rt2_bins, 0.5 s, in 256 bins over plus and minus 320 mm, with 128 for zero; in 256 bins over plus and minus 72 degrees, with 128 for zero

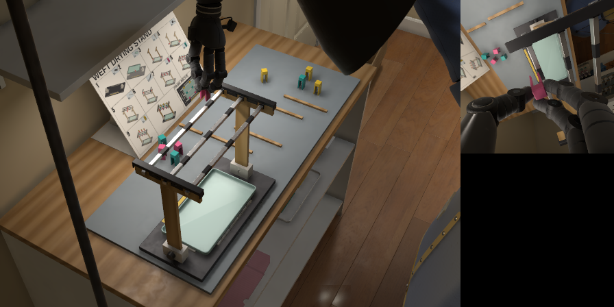R 790 -132 380, -1 25 -97, -84 52 14, 4, tips 0 -16 176, 15 18 178, -15 4 176. Base. Camera 248 908 1318, 29 -64 -71, -91 -41 0

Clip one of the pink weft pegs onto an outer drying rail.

0 125 129 128 129 132 127 255 128 128 128 128 128 128 128 128 128 128 128 128
